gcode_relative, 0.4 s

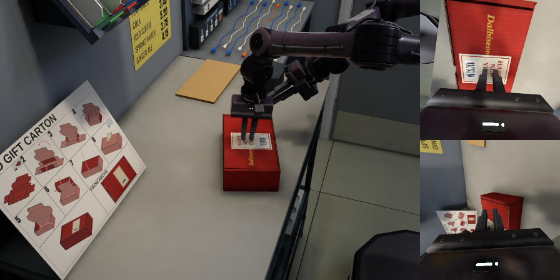R 609 87 140, 75 24 -62, -59 -19 -79, 12. L 647 233 93, 7 2 -100, 95 30 7, 12. Base. Camera 393 1298 891, 26 -76 -60, -95 -32 -1

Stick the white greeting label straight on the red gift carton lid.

T1 G91 G1 X12.3 Y-37.6 Z11.8 A-1.9 B5.8 C-0.4 S12.2
T2 G91 G1 X-6.7 Y-1.5 Z-10.2
